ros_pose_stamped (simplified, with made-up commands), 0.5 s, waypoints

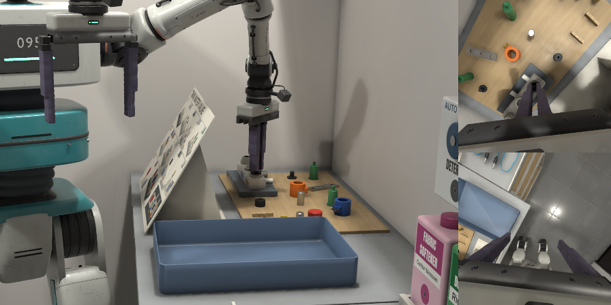R 440 23 332, 0 0 -100, 0 -100 0, 128. L 56 597 83, -1 0 -100, 42 -91 0, 11. Base. Camera 1617 -382 566, -84 48 -24, 49 87 2
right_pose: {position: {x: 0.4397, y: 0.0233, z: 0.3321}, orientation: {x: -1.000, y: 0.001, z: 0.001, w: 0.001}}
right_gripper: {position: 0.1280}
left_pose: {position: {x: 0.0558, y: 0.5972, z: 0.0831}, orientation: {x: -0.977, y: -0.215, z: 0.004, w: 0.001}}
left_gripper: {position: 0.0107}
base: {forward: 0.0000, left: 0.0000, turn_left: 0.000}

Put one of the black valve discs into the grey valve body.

right_pose: {position: {x: 0.4397, y: 0.0234, z: 0.3322}, orientation: {x: -1.000, y: 0.001, z: 0.001, w: 0.001}}
left_pose: {position: {x: 0.0548, y: 0.5974, z: 0.0748}, orientation: {x: -0.977, y: -0.215, z: 0.004, w: 0.002}}
left_gripper: {position: 0.0257}
base: {forward: -0.0001, left: 0.0000, turn_left: 0.000}
